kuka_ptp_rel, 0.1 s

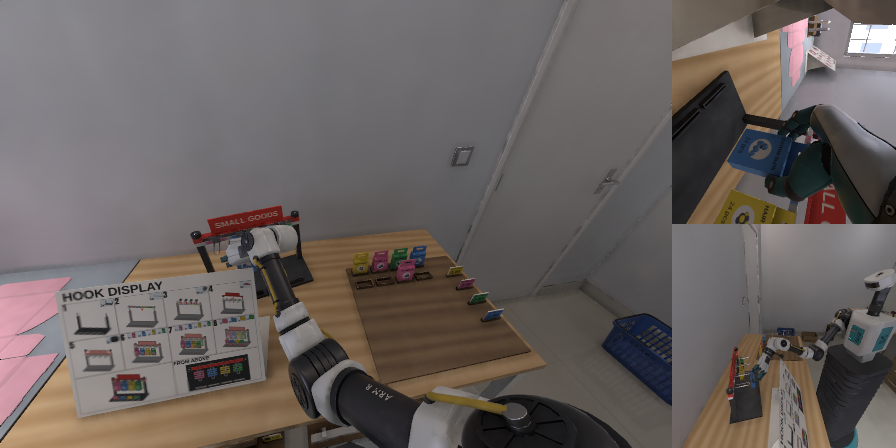R joints 42 -10 80 23 -71 -95, 695 -75 176, 75 -9 -66, 11 99 0, 51, tips 15 14 124, 24 80 126, 7 80 125, -11 43 56, -22 42 51. Torso joints 371. Base. Head -31 33. Camera 81 -48 672, 71 -43 -56, -51 -86 1

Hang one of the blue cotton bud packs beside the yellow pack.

PTP_REL {A1 0.67, A2 0.22, A3 -1.16, A4 0.28, A5 0.48, A6 -0.13}
GRIP(36.0)
